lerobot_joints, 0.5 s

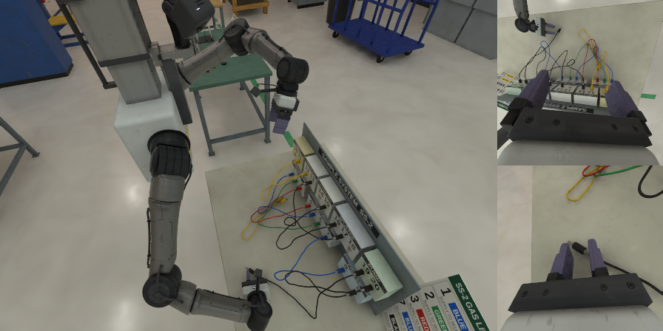R joints -29 38 22 82 -75 94 -115, 211 -463 42, 11 88 -47, 99 -13 0, 28. L joints 117 -3 -97 80 140 -79 64, 401 -165 524, -34 -21 -92, 17 94 -28, 94. Torso joints 510. Base. Camera 175 -768 1033, 13 66 -74, 96 -26 -6
{"right_j1.pos": -29.0, "right_j2.pos": 38.1, "right_j3.pos": 22.1, "right_j4.pos": 82.4, "right_j5.pos": -75.3, "right_j6.pos": 94.3, "right_j7.pos": -114.8, "right_grip.pos": 30, "left_j1.pos": 116.9, "left_j2.pos": -2.5, "left_j3.pos": -97.2, "left_j4.pos": 79.6, "left_j5.pos": 140.3, "left_j6.pos": -79.0, "left_j7.pos": 64.2, "left_grip.pos": 100, "t1.pos": 510.5, "forward.pos": 0.0, "left.pos": 0.0, "turn_left.pos": 0.0}

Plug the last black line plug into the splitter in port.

{"right_j1.pos": -19.9, "right_j2.pos": 49.1, "right_j3.pos": 3.6, "right_j4.pos": 77.1, "right_j5.pos": -73.7, "right_j6.pos": 100.3, "right_j7.pos": -125.9, "right_grip.pos": 30, "left_j1.pos": 116.9, "left_j2.pos": -2.5, "left_j3.pos": -97.2, "left_j4.pos": 79.5, "left_j5.pos": 140.3, "left_j6.pos": -79.1, "left_j7.pos": 64.2, "left_grip.pos": 100, "t1.pos": 509.9, "forward.pos": 0.1, "left.pos": 0.0, "turn_left.pos": 0.0}
